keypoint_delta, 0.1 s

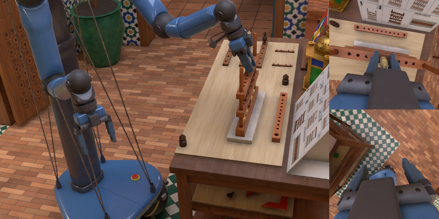R -295 923 1202, 16 96 -25, -84 0 -54, 94. L 238 809 1448, 38 92 -13, -32 0 -95, 29. Base. Camera 1890, -5 55 83, 100 8 0

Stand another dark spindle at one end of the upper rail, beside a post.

R500500500 L488493504 B500500500
